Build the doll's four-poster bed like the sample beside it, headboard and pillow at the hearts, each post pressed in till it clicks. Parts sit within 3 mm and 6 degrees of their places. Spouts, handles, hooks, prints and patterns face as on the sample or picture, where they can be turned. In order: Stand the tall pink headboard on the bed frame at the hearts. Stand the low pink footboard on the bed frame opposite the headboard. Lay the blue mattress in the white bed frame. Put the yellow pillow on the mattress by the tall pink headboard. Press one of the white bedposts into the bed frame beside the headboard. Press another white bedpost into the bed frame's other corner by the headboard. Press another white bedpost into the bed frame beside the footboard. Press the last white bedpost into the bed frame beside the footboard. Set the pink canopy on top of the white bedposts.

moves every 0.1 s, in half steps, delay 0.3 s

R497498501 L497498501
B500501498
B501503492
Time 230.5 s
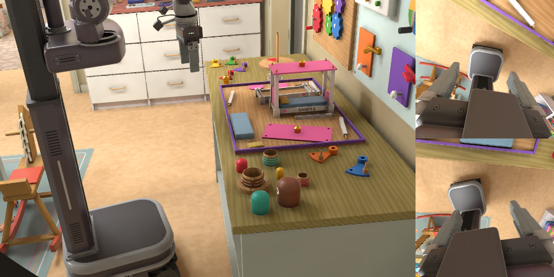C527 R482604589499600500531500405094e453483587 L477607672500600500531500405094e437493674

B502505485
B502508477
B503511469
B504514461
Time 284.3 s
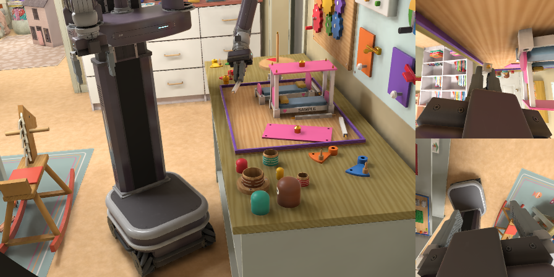C527 R410604576500600501414500448094e401484603 L527643662484563424589476462011e545535709

L542458485499542457500
L544462484499542457500
L548464486496542458500
L548468486496542458500
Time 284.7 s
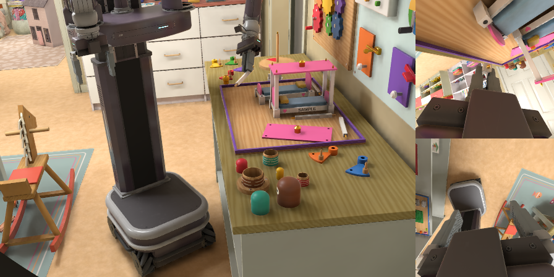C527 R410604576500600501414500448094e401484603 L536633659483569429562452438011e543523700

L550474484498542459500
L550478484499542457500
L552480485497542456500
L552482485496542458500
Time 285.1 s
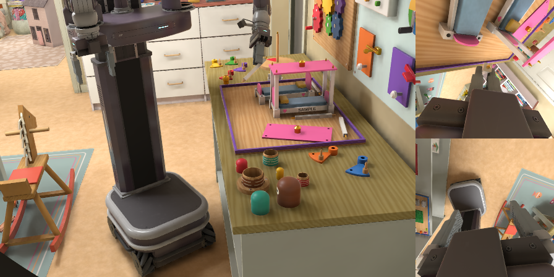C527 R410604576500600501414500448094e401484603 L546626656483572433522437426011e542516694

L552486485498540459500
L552490485499540457500
L552490487499542455500
L552492487499542457500
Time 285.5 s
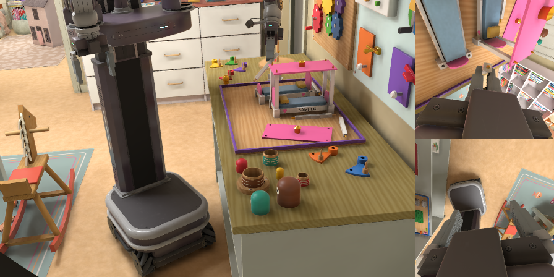C527 R410604576500600501414500448094e401484603 L558622652485576436478435428011e541514689

L552492487499540457500
L552492487499540457500
L553492490499540455500
L552494491501540456500
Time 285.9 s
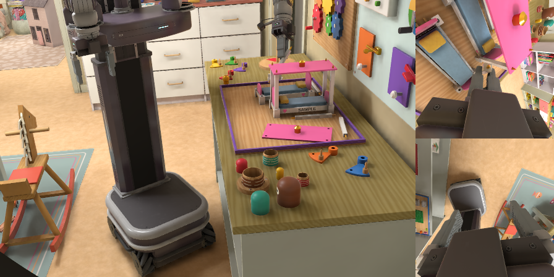C527 R410604576500600501414500448094e401484603 L569621648490579439438447442011e542515686

L551496493501540456500
L556500499503538458500
L556506505504534461500
L548516514503526469500
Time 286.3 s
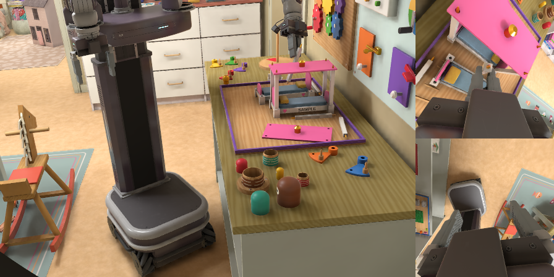C527 R410604576500600501414500448094e401484603 L581620646497580440410472466011e543517684

L538524518501518479500
L520526514500510487500
L506522507
hold
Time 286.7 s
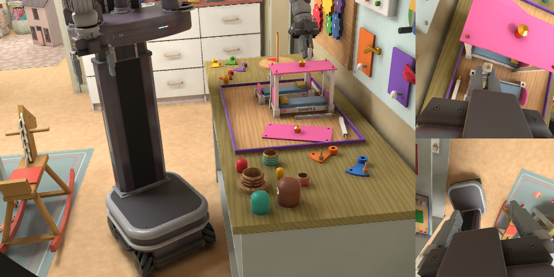C527 R410604576500600501414500448094e401484603 L592623647504581441401496489011e546524685

hold
L497498501
hold
L497498501
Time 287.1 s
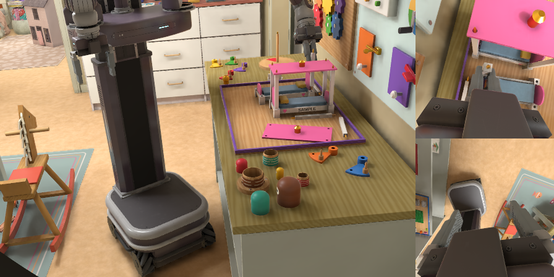C527 R410604576500600501414500448094e401484603 L594627648505581441400500492011e547527686

L497500501
L496504500503500499500
L496506500
L496506500
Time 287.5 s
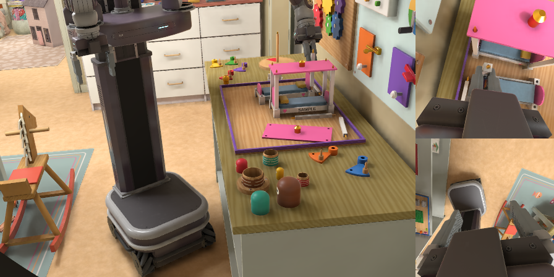C527 R410604576500600501414500448094e401484603 L594627648505581441400500491011e547527686

L497506501
L500506500
L498508499
L496508500
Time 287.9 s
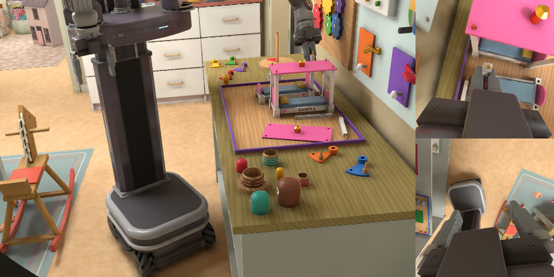C527 R410604576500600501414500448094e401484603 L594629648505581442400500491011e547528685

L496508500
L497506501
hold
hold
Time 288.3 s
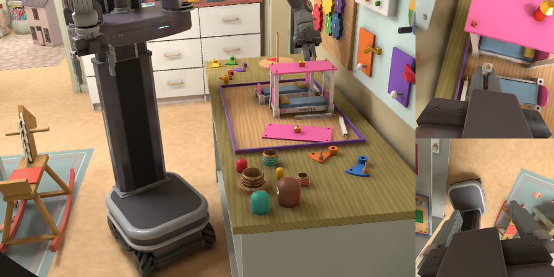C527 R410604576500600501414500448094e401484603 L594631648505581442400500491011e547530685

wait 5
L496502499
L496506499
L496510499
L496512499500500500500
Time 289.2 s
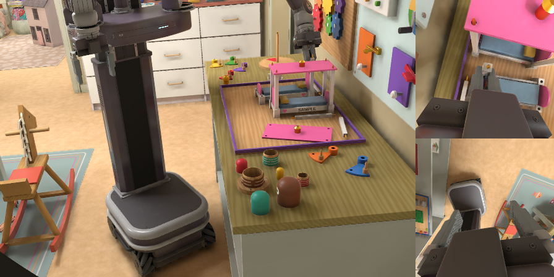C527 R410604576500600501414500448094e401484603 L594632648505581442400500491011e547531685

hold
hold
hold
hold
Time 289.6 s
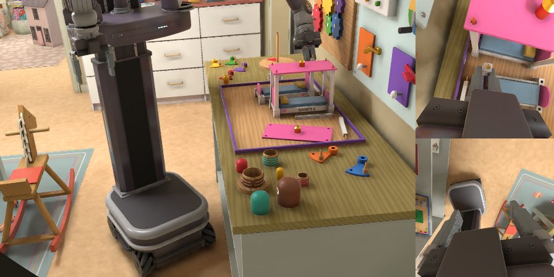C527 R410604576500600501414500448094e401484603 L594632648505581442400500491011e548532685

hold
hold
L496504499
L496498499500500500513
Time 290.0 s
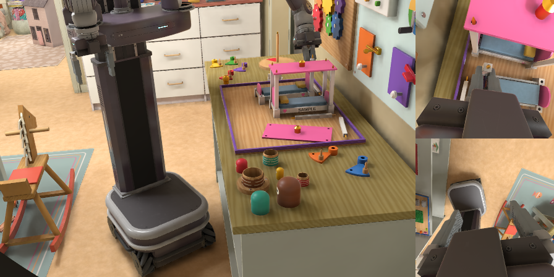C527 R410604576500600501414500448094e401484603 L594632648505581442400500491011e548532685

L496498500
hold
hold
L496494500
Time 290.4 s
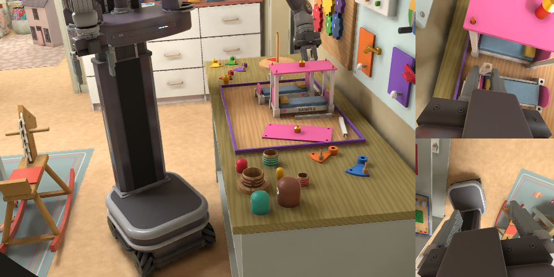C527 R410604576500600501414500448094e401484603 L594633648505581442400500491024e547531685

L496490505
L495484513
L494474523
L489462530
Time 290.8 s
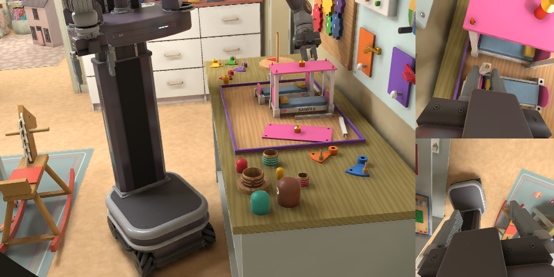C527 R410604576500600501414500448094e401484603 L593632648505581442400500491024e547530686

L476450530
L463442520
L447436510501500498500
L433432503
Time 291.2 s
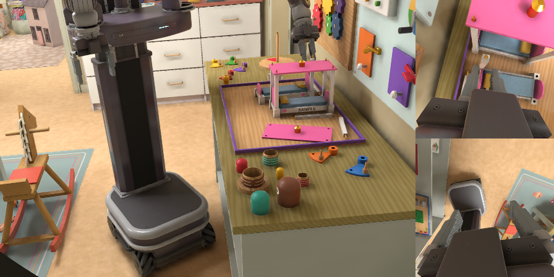C527 R410604576500600501414500448094e401484603 L591625654505581442400500491024e545523689

L428432499
L431438496499502502500
L444452496
L456468497
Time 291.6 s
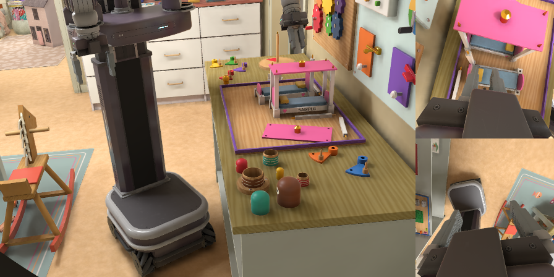C527 R410604576500600501414500448094e401484603 L579611656507581442400502491024e536506690

L474484497
L487498500
hold
L497502501499500502500
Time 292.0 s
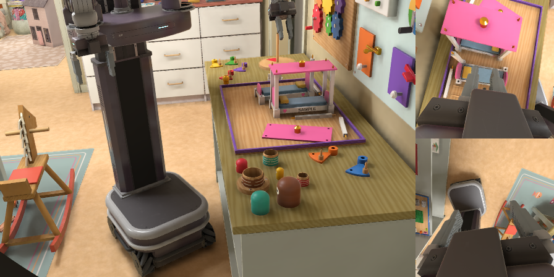C527 R410604576500600501414500448094e401484603 L570604655506581442400501491024e530499690

hold
hold
hold
B504498500
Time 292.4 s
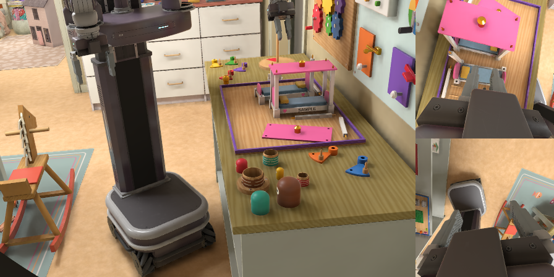C527 R410604576500600501414500448094e401484603 L570604655505581442400500491024e529499690

B511494500
B518489500
B526485501
B533480501
B540477501
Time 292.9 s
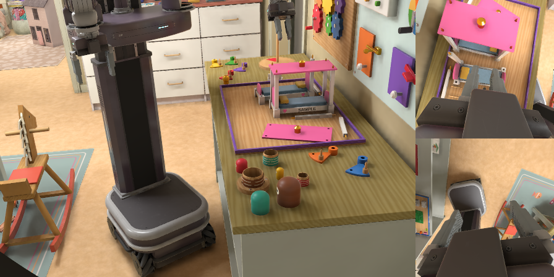C527 R410603574500600500414500448094e401484599 L570604653505581441400500491024e530499685

B545474501
B550471501
B554468501
B557466501
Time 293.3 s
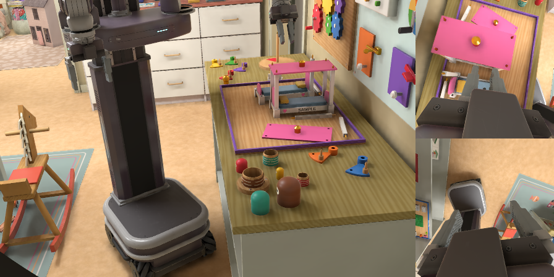C527 R410604559500600501414500448094e402484585 L570604638505581441400500491024e530499672

B559465501
B561464501
B562464502
B561464502
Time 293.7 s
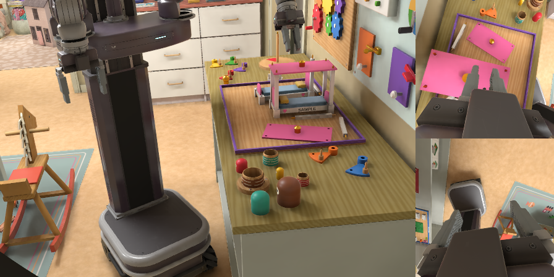C527 R411604528500600501415500448094e402484552 L570604608506581442400500491024e530499639

B559465501
B556467501
B553469501
B549471501
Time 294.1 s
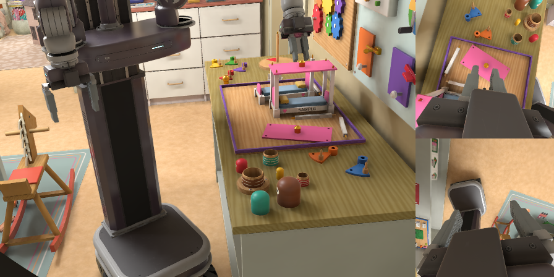C527 R413604498500600501415500448094e404484521 L571605578506581442400500490024e531499609

B544474501
B537478501
B531482501
L498496506500500500500 B524486500
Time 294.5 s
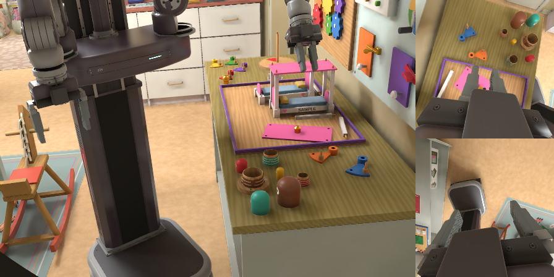C527 R413604475500600501415500447094e404484502 L572604556506581442400500490024e531499590

B516491500
B508495500
hold
hold
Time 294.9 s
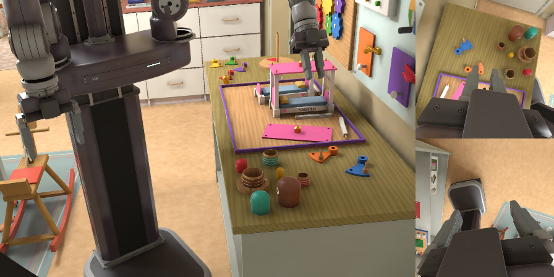C527 R414604458500600501415500447094e405484486 L572604540506581442401500490024e532498574

hold
hold
hold
hold
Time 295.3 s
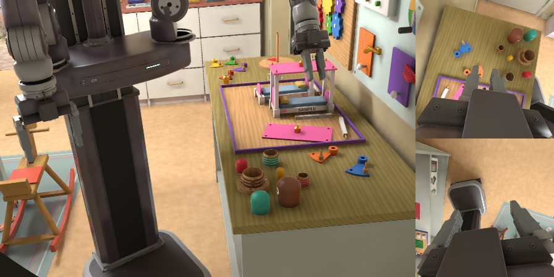C527 R414603457500600501415500447094e405484484 L572604538506581442401500490024e532498572

hold
L497498501
hold
hold
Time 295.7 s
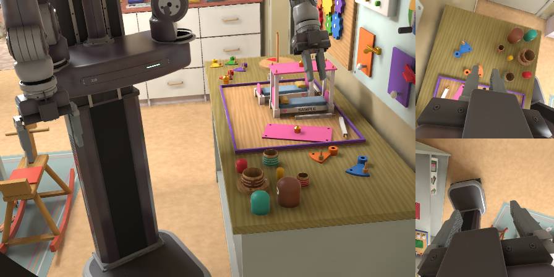C527 R414604456500600501415500447094e405484483 L572604538506581442401500490024e532498572

L500504504
L507512509503500499500
L517526519508502496500
L526540529515502495500
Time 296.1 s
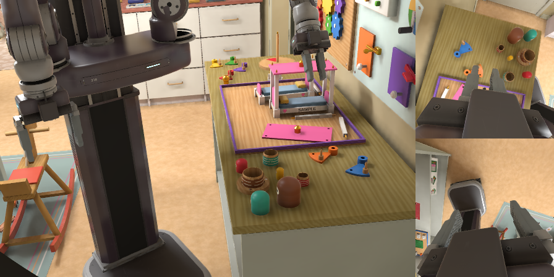C527 R414604456500600501415500447094e405484483 L572604538506581442401500490024e532499572

L535554538529504491500
L542562547541506487500
L548568554549508488500
L551572559555508490500
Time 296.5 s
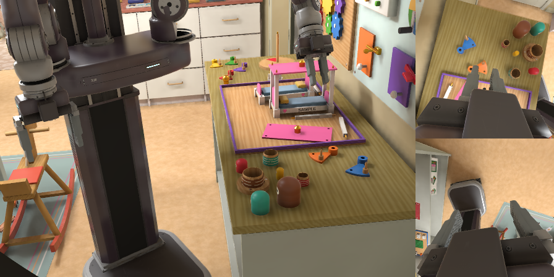C527 R414604456500600501415500447094e405484483 L577612542507585448400503491024e536504572

L551572557554506492500
L550568555553506494500
L550568555554508498500
L550570557556508504500
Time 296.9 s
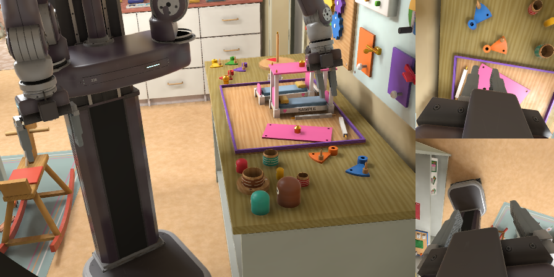C527 R414604456500600501415500447094e405484483 L587627554511597480401512501024e544514567

L548566556555508507500
L542560549550508508500
L530552539538506506500
L520546527526504503500
